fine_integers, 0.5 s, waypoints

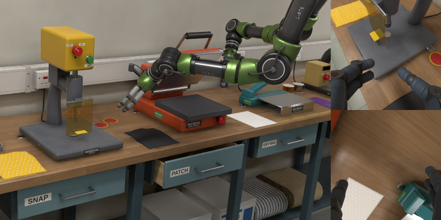R 561 -397 124, 7 -2 -100, 24 -97 4, 126, tips 0 -75 146, 12 74 147, -12 74 147. L 662 311 157, 54 35 -77, 49 -87 -6, 39, tips 0 28 145, 12 -27 146, -12 -27 146. Camera -278 1888 733, 42 -85 -30, -88 -46 8
56082,-39732,12373,30894,3730,1024,12610,0,-7483,14560,1151,7361,14675,-1152,7361,14675,66225,31087,15666,-26820,-6666,-9441,3859,0,2847,14527,1152,-2723,14633,-1152,-2723,14633

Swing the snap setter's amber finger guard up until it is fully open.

56087,-39752,12366,30887,3729,1038,12610,0,-7483,14560,1152,7360,14675,-1151,7360,14675,68038,33429,16595,-24855,-7131,-11415,3905,0,2873,14532,1152,-2758,14640,-1152,-2758,14640
